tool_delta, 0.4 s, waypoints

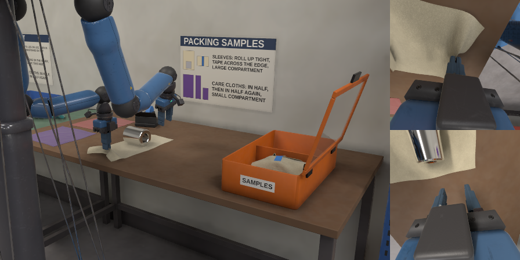R -133 432 1717, -8 95 30, 55 -21 81, 45. L -378 521 1608, 0 100 1, -58 0 -81, 2. Base. Camera 560, 0 27 96, 100 0 0

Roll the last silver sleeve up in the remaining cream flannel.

R489482494500500499500 L513518500500500500498 B519512499
